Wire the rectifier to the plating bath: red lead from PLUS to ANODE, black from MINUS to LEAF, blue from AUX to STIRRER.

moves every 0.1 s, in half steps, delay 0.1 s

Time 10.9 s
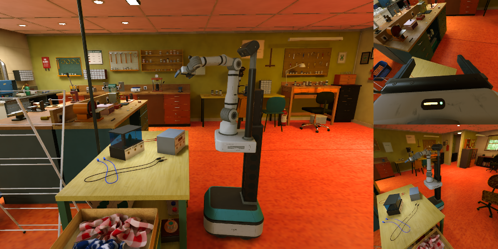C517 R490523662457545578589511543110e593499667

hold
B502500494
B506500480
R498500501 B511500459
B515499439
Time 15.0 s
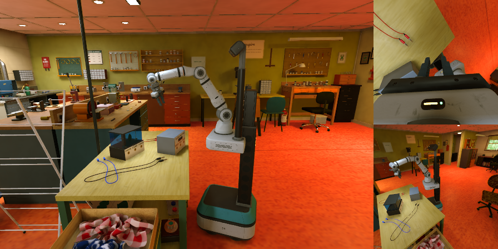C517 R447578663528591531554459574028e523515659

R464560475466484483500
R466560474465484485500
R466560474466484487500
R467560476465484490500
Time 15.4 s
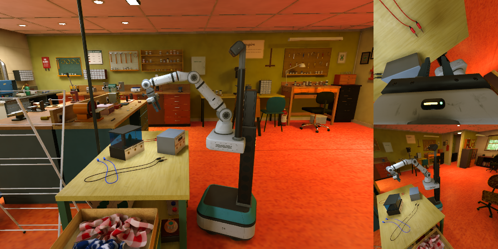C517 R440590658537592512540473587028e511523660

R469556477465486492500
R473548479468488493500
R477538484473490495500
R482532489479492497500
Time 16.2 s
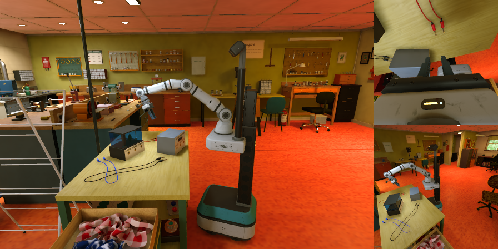C517 R432605652544589488526500596028e497538663

hold
hold
hold
R504506498
R507516497498500496500
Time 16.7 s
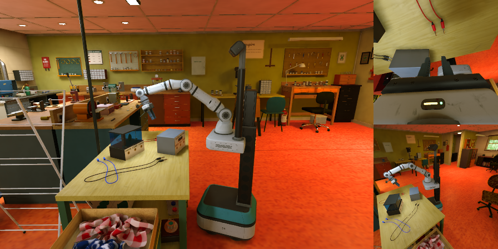C517 R431605652544589488526500596028e497538663

R511530495498500492500
R513546494497500488500
R515562493496500486500
R515574493496500482500
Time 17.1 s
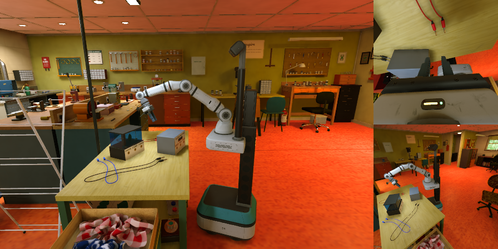C517 R433610651548587487526500596028e496540663

R509582496495500480500
R505582498495500480500
R504572500495500485500
R503558501496500486500
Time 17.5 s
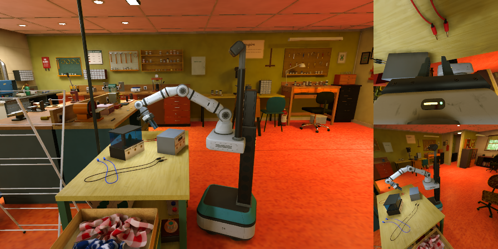C517 R435626650559579484526500596028e489551663

R500540500496500491500
R500526500498500495500
R500510500
hold
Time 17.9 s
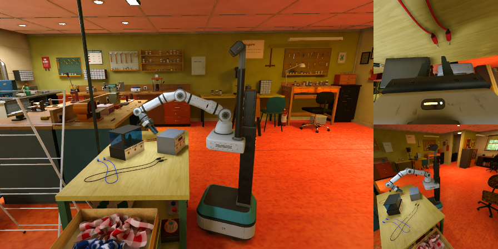C517 R435635650564575482526500596028e485559663

hold
hold
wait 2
R500508500
R500516500
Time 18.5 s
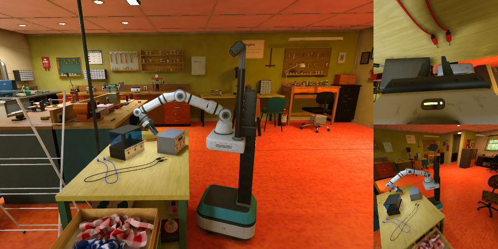C517 R435635650564575482526500596028e485559663

R498530501
R496538502502500499500
R496546502
R498544501
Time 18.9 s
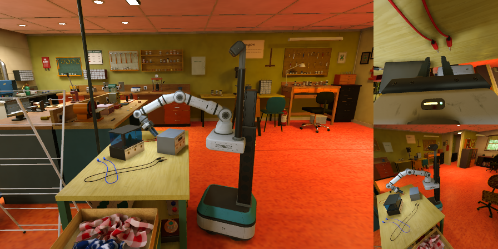C517 R435640650564575483526500596028e483563663

R500538500
R500528500
R500518500
R500510500
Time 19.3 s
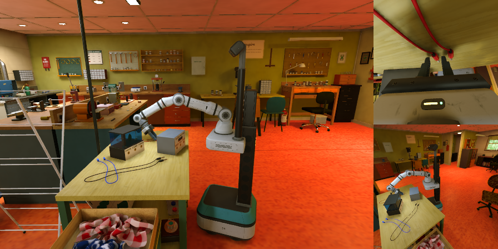C517 R435648650565574483526499596028e481567663

R500504500
hold
hold
R500502500500500500471
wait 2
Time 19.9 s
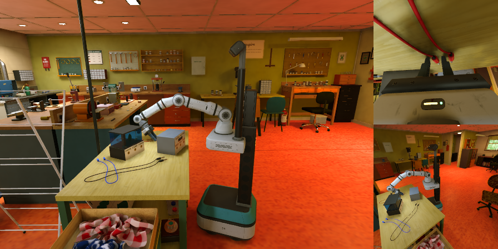C517 R435649650565574483526499596028e481568663

hold
hold
hold
hold
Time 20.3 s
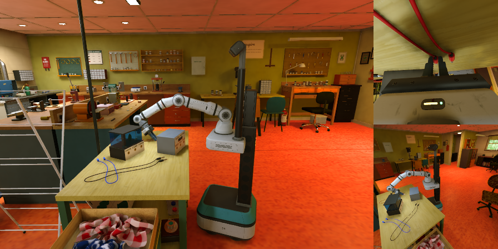C517 R434650650565574482526500596012e481568663

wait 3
R501496502
R501490502
R501480497500502500500
R501474493500506500500
R500472487501512502500
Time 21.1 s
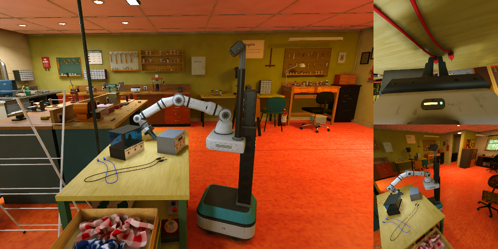C517 R434648650564574483527499596012e482567663

R498472481501518502500
R498470472501526502500
R498474468501532502500
R498480461502536504500
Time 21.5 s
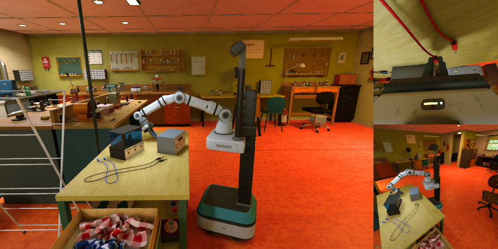C517 R434642646561575476538499593012e483562663

R497484460502538505500
R495486456502540505500
R498486457502542505500
R498488457502542504500
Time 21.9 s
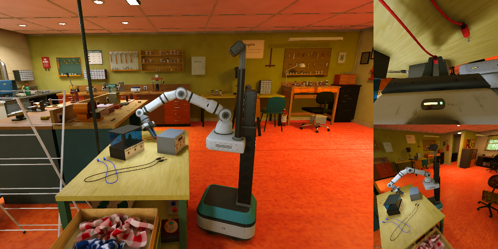C517 R434639638551577462560499580012e487554663

R498488457502542504500
R495488456503542503500
R495486456503542503500
R495486456503540503500
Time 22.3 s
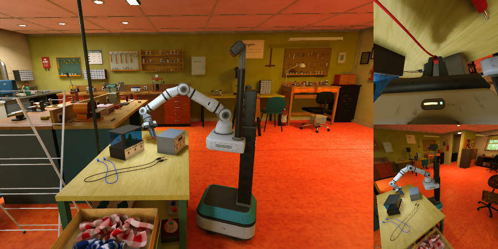C517 R433637630536579451581499559012e492545662

R498486457503540503500
R497486455505540502500
R497486455505542502500
R498486457505542502500
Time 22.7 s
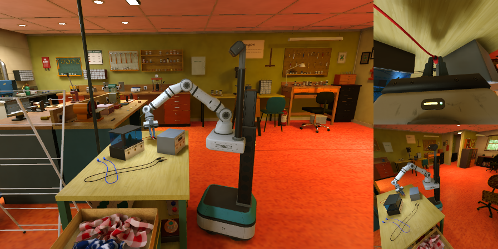C517 R432634621520581445594499534012e498537660

R498486457503542503500
R496486458503540501500
R495488456504540500500
R495488456504540500500
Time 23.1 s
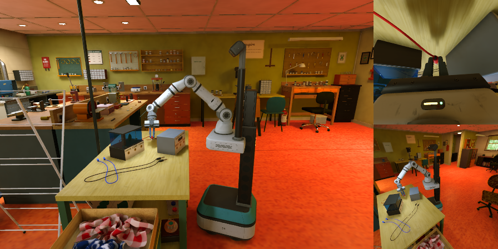C517 R432631612503583444600500506012e505530656

R499486454504542500500
R498486457504542500500
R498486457504542500500
R497486455504540500500
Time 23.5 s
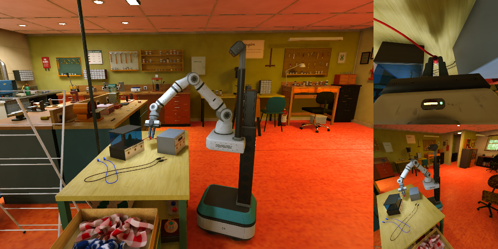C517 R431629603488585448597500477012e511525651

R497486455504540498500
R495486456504540498500
R495488456504542498500
R497486455504542498500
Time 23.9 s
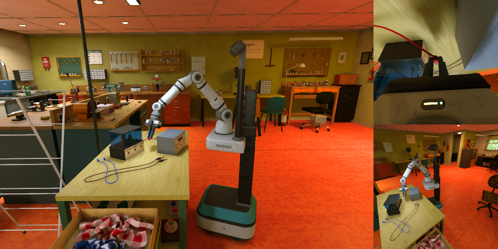C517 R430627595475586456587500451012e516522645

R497486455504542498500
R497488455503540497500
R495490456503542497500
R496492458501542497500
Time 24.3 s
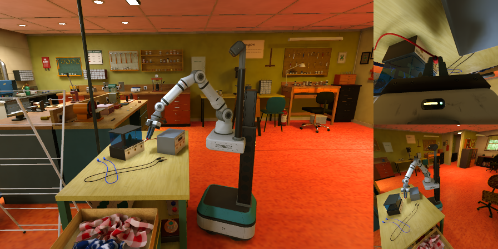C517 R430624586465588467570500429012e519522639

R496494458500542500500
R494502459499542503500
R492508459497542503500
R491512460496540506500
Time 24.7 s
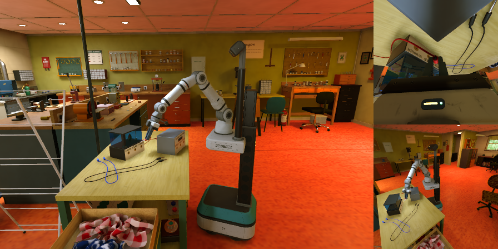C517 R429623577458588478547501412012e521524632

R491514462495540509500
R491518462496542511500
R491520462499542512500
R490520463499540512500
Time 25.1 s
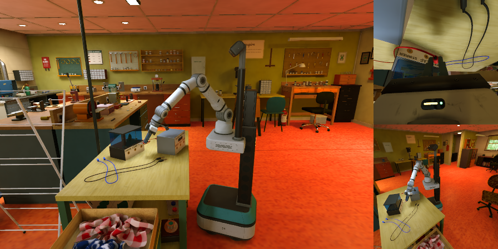C517 R427626570449585489521500402012e520529624

R489520461499540512500
R489520461499540512500
R489520461501542511500
R490520463501540511500
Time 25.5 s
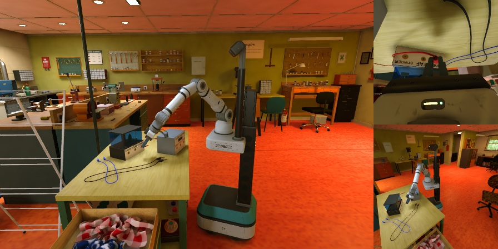C517 R425630562442581504493500400012e518537614

R489520466502538510500
R488524473502534510500
R484526479504528509500
R481526487503522507500
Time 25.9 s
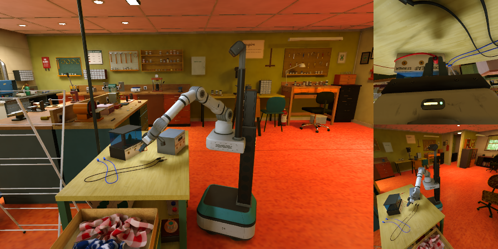C517 R422634555440577521467500406012e516551603

R480526494502516504500
R480524500499508503500
R482520504499504503500
R487514506
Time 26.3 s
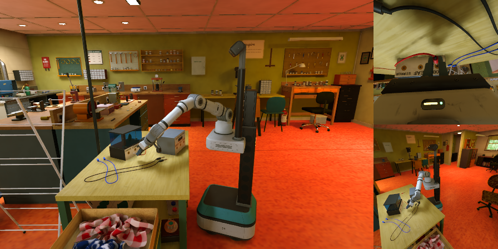C517 R418640553440575530456500410012e513562599

R493510503
R495504502
hold
hold
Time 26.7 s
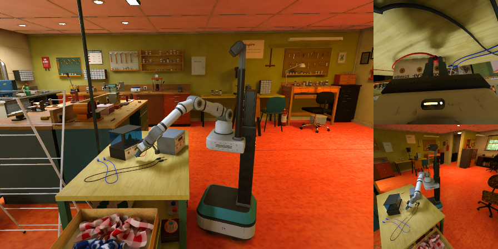C517 R416642554440574530455500410012e511565599

hold
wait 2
R498498501
R495498502
R491496504
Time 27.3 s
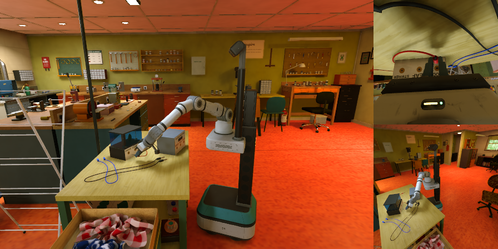C517 R416642554440574530456500410012e511565599

R490496507
R490496507499502498500
R490496507
R491496504
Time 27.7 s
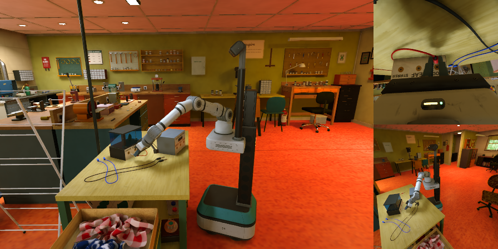C517 R414641555440574530455500411012e510565599

R491494504
R491496504
R489496505
R489498505
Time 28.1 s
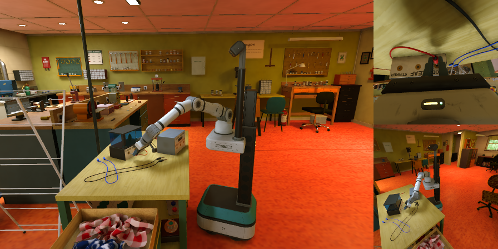C517 R412640556441575530455500411012e509566600

R489498505
R490500507502502499500
R490500507
R489500505
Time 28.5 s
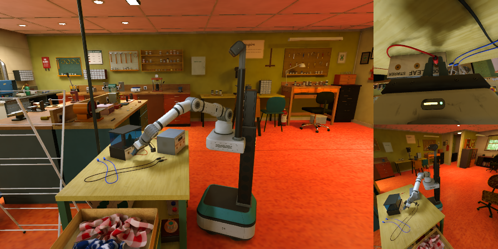C517 R410640557441575531454500411012e508568600

R490498507
R492498506
hold
R498500501501500502500
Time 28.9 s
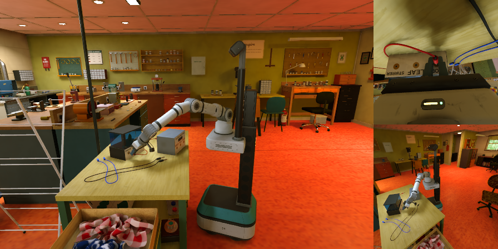C517 R408640558441575531454501411012e507569601

hold
hold
R490500507
R477500513
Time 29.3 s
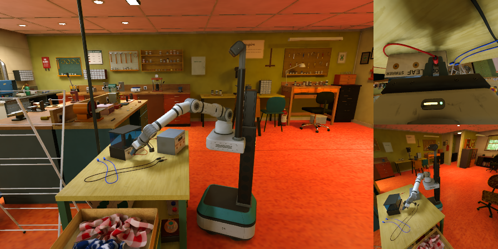C517 R408640558441574531454501411012e507570601

R466502518
R463504519501502502500
R467504519
hold
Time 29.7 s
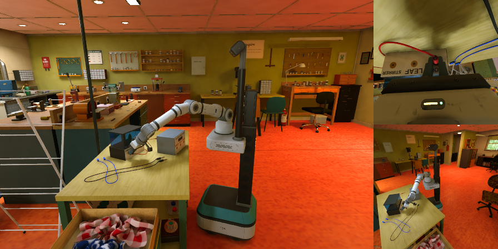C517 R404640560441575531454501411012e505573602

hold
R492502506500500500500
R499500503
hold
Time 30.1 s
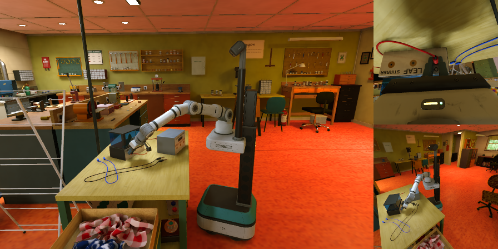C517 R403640560442575531454501411012e504573602

R499500503500500500500
hold
hold
R501502502500502500517
R502500499
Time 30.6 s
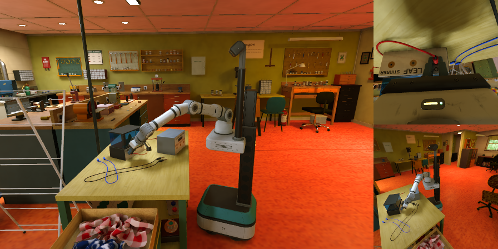C517 R403640560442575531454501411012e505573602

hold
R502500499
hold
hold
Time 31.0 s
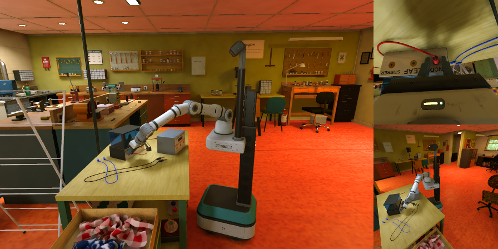C517 R404640560442575531453501412029e505573602

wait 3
R502494499
R504488498
R508480498500496500500
R513474499500494500500
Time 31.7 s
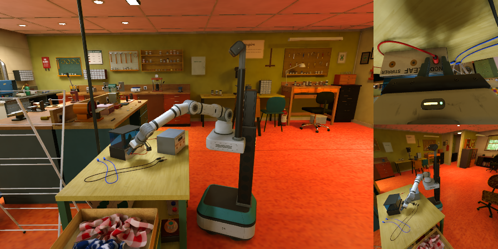C517 R404639560442575531453501412029e505572602

R517464503500488500500
R521462508500482500500
R526458514500476500500
R528458518500470500500
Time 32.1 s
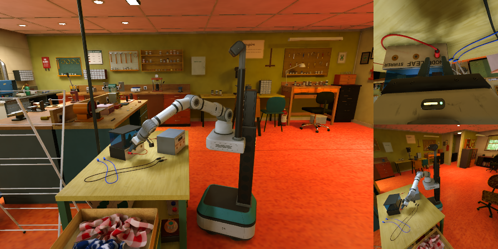C517 R407633561440575526461501408029e508561604

R531460523500464500500
R532464527500460500500
R535466528500458500500
R534466526500458500500
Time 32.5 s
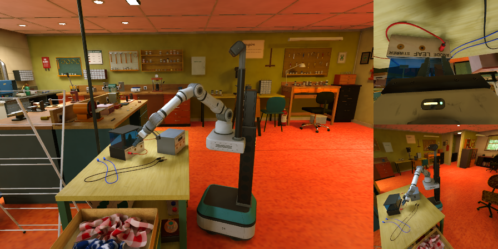C517 R413626565435575512483501401029e514542613

R533468529499458498500
R531466530499458498500
R531466530500458500500
R530466528500460500500
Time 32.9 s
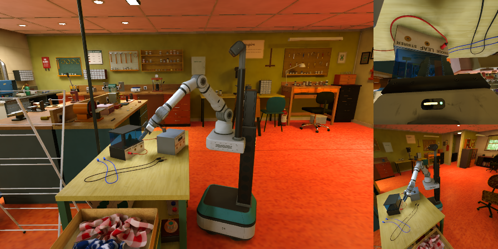C517 R420619571434575492513500401029e521528624

R528474527500462500500
R524478524499466498500
R520484524502470499500
R513488523502474499500
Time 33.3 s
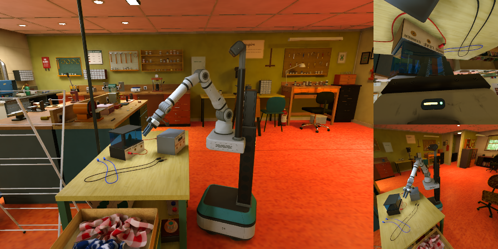C517 R425614576439575475538500408029e526519633

R510494522500476500500
R507496521500478500500
R508498523500478500500
R507500525502476499500
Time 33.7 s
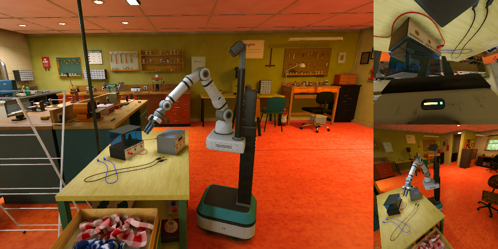C517 R427612580444575465553500415029e528516639

R506502528500474500500
R504502529500474500500
R506506537500468500500
R506510546500462500500
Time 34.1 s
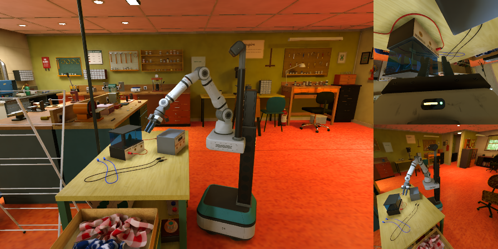C517 R429612586450575456566500425029e527515644

R504512553498458501500
R504512553500456500500
R504512551500456500500
R504514553500456500500
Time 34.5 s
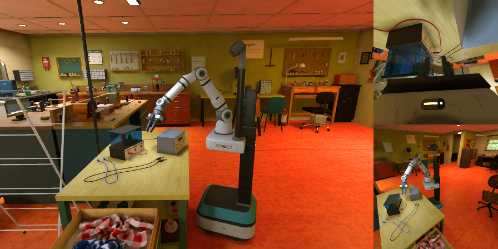C517 R430614595464575444584500446029e523516650

R504514553500458500500
R504514553500458500500
R504512553500458500500
R504514553500458500500
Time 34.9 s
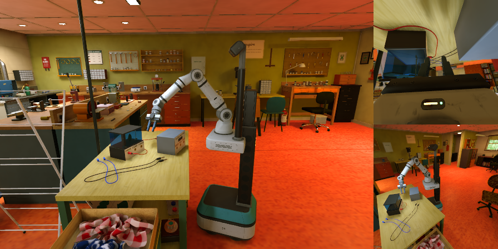C517 R431617606482574436596500473029e516520656

R504512553500458500500
R505512550500458500500
R506512552502458499500
R504514553502458499500
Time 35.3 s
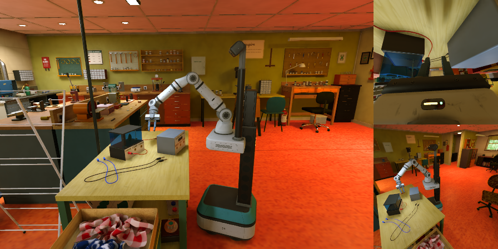C517 R431619616501574433600501502029e509526662

R504512553500458500500
R504514553499458498500
R505512550499458498500
R505514550500458500500
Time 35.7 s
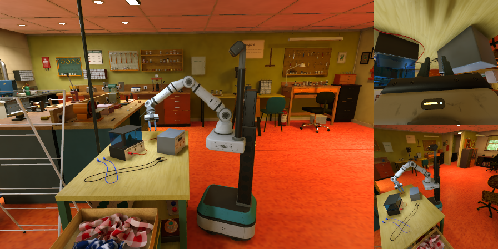C517 R432622627520574436595500531029e501533666

R504512551500458500500
R504512553500458500500
R504512553500458500500
R506512552500458500500
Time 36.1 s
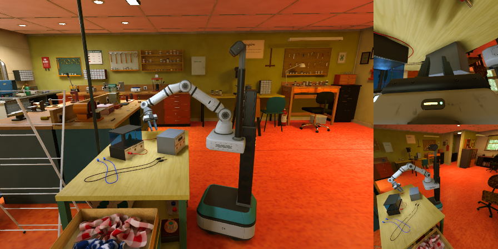C517 R433624637538574445582500557029e495541668

R505512550500458500500
R505514550500458500500
R504514551502458499500
R505514550502460499500
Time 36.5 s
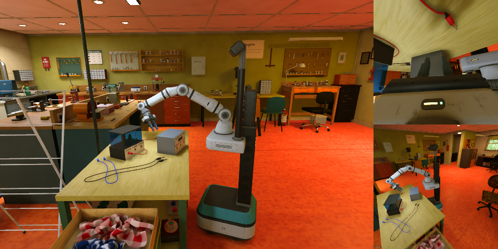C517 R434627648552574458562501578029e490549670

R505516544500464500500
R504520538500470500500
R503518530500476500500
R503518521502482499500
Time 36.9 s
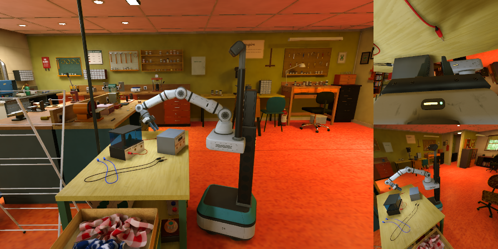C517 R435630657561574472541501591029e486555670

R502514514500488500500
R502510508500494500500
R502506504
hold
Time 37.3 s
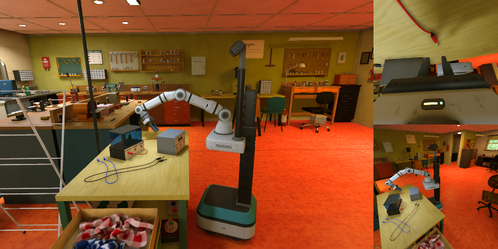C517 R435633660563574478532500595029e485558670

hold
hold
R500506500
R499514498
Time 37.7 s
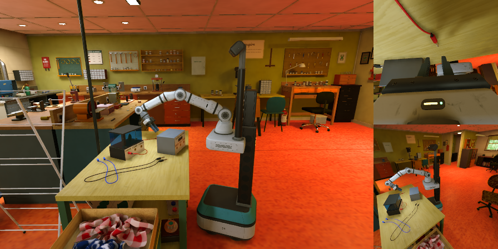C517 R435633660563574478532500595029e485558670

R499528498
R499536498500502500500
R500542500
R500542500
